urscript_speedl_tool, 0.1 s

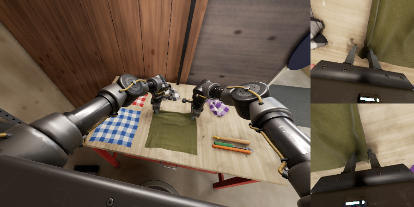R 264 705 470, 1 100 5, 17 -5 98, 35. L 16 704 522, 1 100 5, -18 6 -98, 35. Base. Camera 1539, 0 77 64, 100 0 0

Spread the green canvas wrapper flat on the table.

speedl(in_tool([-0.004, 0.026, -0.001, 0.06, -0.01, 0.00]), a=5) # right
rq_move(161) # right
speedl(in_tool([0.008, -0.011, 0.009, -0.04, 0.02, 0.01]), a=5) # left
rq_move(162) # left
set_base([0.000, 0.000, 0.00])
